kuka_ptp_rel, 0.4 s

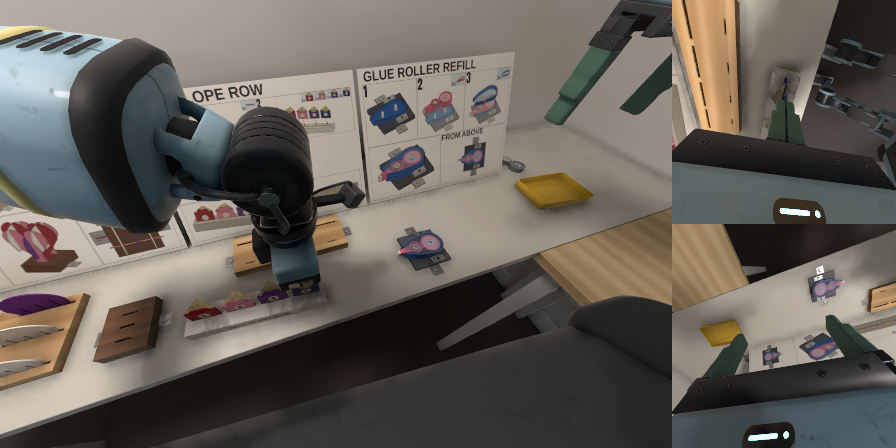R joints 22 125 29 103 127 -97 27, 418 -401 1102, 0 0 -100, 0 100 0, 110. L joints 146 13 -105 114 -72 72 7, 384 -3 900, 0 -1 -100, -100 -3 0, 1. Torso joints 330. Base. Camera 213 -18 1225, 62 -14 -77, -23 -97 0

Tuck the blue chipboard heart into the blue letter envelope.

L: PTP_REL {A1 -0.39, A2 -0.10, A3 -0.38, A4 0.29, A5 -0.62, A6 -0.42, A7 0.40}
L: GRIP(0.2)
